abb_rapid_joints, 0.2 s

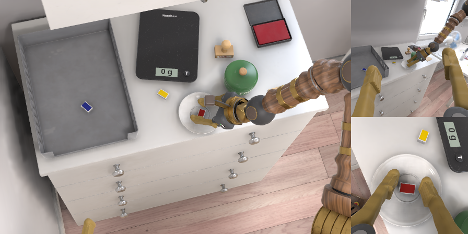R joints 146 51 -11 123 -14 20 134, 454 -394 36, 65 12 -75, 17 -98 -1, 35. L joints 151 24 17 123 -95 55 -126, 423 27 322, 17 -98 -7, -89 -19 42, 100. Torso joints 485. Camera 278 142 1479, 14 -31 -94, -83 -55 6
T_ROB_R: MoveAbsJ [145.6,51.0,-11.4,123.3,-14.3,19.9,134.0], vmax, fine, tool0;
T_ROB_R: g_MoveTo 34.8;
T_ROB_L: MoveAbsJ [150.7,23.7,17.2,123.4,-94.6,54.8,-126.0], vmax, fine, tool0;
T_ROB_L: g_MoveTo 100.0;
Set_torso [485.4];

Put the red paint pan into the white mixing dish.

T_ROB_R: MoveAbsJ [155.5,46.5,-16.0,126.0,-11.2,15.5,134.7], vmax, fine, tool0;
T_ROB_R: g_MoveTo 63.8;
